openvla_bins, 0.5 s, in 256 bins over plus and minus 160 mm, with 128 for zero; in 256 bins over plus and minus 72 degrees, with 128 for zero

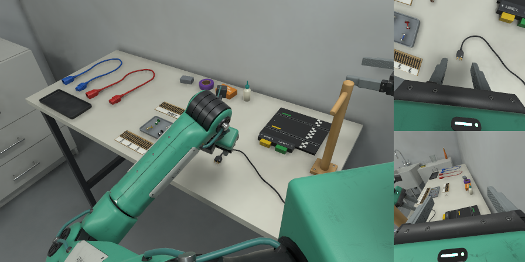R 400 -149 731, -75 -28 59, 64 -50 58, 110. L 52 43 792, 13 38 91, 89 36 -28, 48. Camera 1433, -8 -76 -65

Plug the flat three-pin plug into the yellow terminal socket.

128 128 128 128 128 128 255 130 133 139 123 125 131 111
